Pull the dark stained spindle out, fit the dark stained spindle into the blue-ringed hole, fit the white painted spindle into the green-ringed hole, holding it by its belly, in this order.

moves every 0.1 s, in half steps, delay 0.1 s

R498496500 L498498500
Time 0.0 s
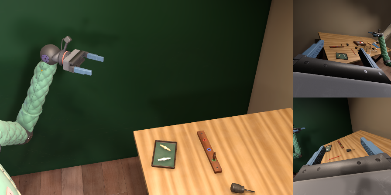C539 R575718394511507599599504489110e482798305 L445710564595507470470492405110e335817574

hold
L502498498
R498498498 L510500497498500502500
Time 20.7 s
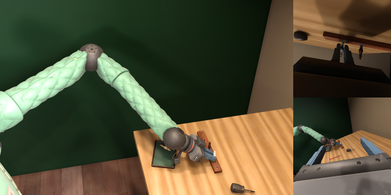C539 R575718394511507599599504489110e481797304 L566786507578562510487499599012e433708580

L498508502
L498510502
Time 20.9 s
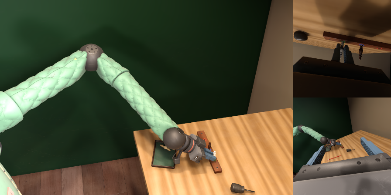C539 R575718394511507599599504489110e481797304 L566786507578562510487499599012e433708580

L498512502
L498512500
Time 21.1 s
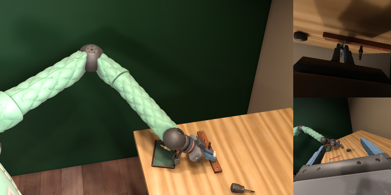C539 R575718394511507599599504489110e481797304 L566787507578561510487500599012e433709580

hold
hold
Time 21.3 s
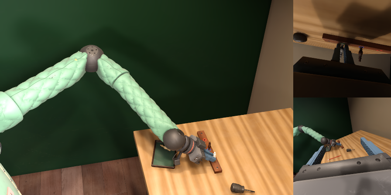C539 R575718394511507599599504489110e481797304 L566788507578561510487499599012e433710580

L498500500
L498496500
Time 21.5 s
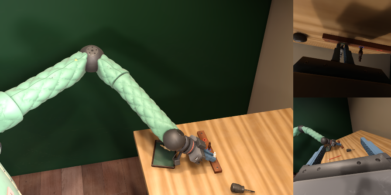C539 R575718394511507599599504489110e481797304 L566788507579561511487499599012e433710580

hold
hold
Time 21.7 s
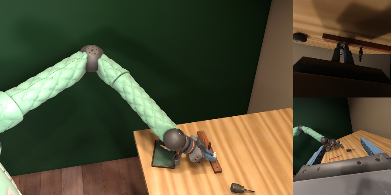C539 R575718394511507599599504489110e481797304 L566788507578562510487499599012e433710579

hold
L496496501500500500520
hold
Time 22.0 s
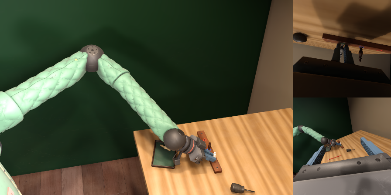C539 R575718394511507599599504489110e481797304 L566788507578562511487499599012e433709579

hold
hold
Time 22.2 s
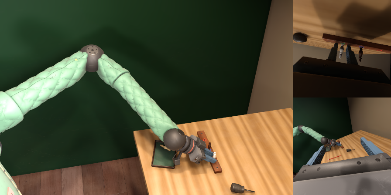C539 R575718394511507599599504489110e481797304 L566788507578562511487499599032e433709579

L496494501
L492490501
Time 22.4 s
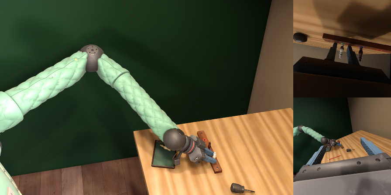C539 R575718394511507599599504489110e481797304 L566788507578562511487499599032e433709579

L478474499
L461448496
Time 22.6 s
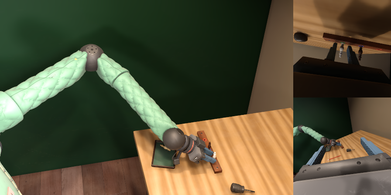C539 R575718394511507599599504489110e481797304 L565787507578562511487499599032e433709580

L448424494e476458514
L445410494e472450514
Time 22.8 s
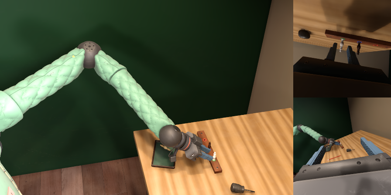C539 R575718394511507599599504489110e481797304 L562783506578562511487499599032e430706582

L453422495e475458512
L471450496e488476504
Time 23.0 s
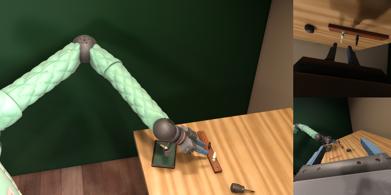C539 R575718394511507599599504489110e481797304 L555771505578562510487499599032e426700584

L486478500e500492498
L496490501
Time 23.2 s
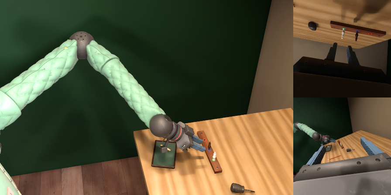C539 R575718394511507599599504489110e481797304 L552768505578562510487499599032e424697585

hold
hold
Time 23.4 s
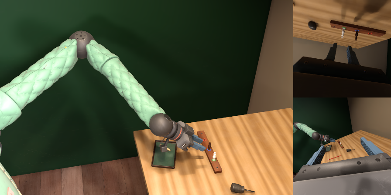C539 R575718394511507599599504489110e481797304 L552767505578562511487499599032e423696585

hold
hold
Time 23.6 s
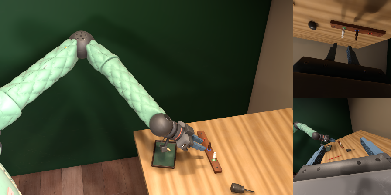C539 R575718394511507599599504489110e481797304 L552767505578562511487499599032e423696585

hold
hold
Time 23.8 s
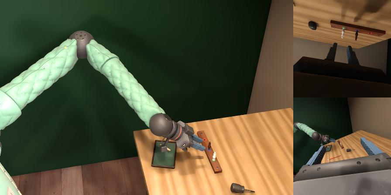C539 R575718394511507599599504489110e481797304 L552767505578562511487499599032e423696585

hold
hold
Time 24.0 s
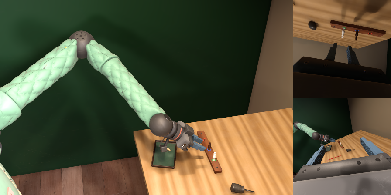C539 R575718394511507599599504489110e481797304 L552767505578562511487499599032e423696585

hold
hold
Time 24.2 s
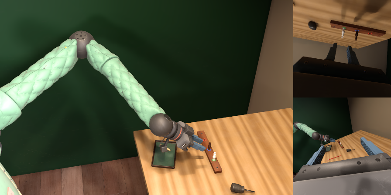C539 R575718394511507599599504489110e481797304 L552767505578562511487499599032e423696585

done
